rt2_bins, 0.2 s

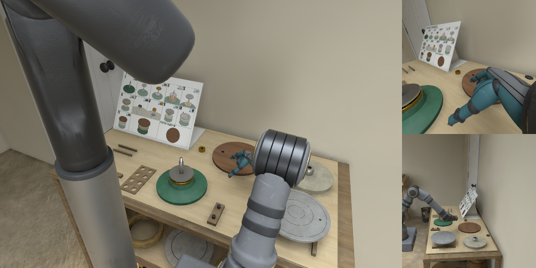R 501 157 105, -16 72 -67, 97 25 5, 59, tips 13 -11 103, 13 85 105, 5 36 62. Base. Camera -192 -19 701, 77 33 -55, 40 -91 2

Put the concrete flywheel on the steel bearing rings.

0 145 96 128 142 129 113 67 128 128 128 128 128 128 128 128 128 128 128 128
